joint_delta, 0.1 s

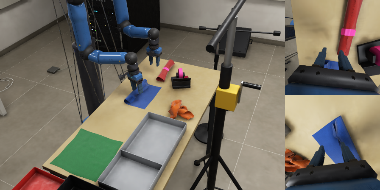R joints -2 -6 107 0 -94 -66, 421 -204 83, 11 0 -99, -92 38 -10, 53. L joints -21 -1 106 0 -105 -68, 400 89 106, -1 0 -100, 100 0 -1, 40. Torso joints 844. Base. Camera 1190 -1476 1165, -40 69 -60, 89 46 -6

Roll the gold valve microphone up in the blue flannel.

R489472525499533581503
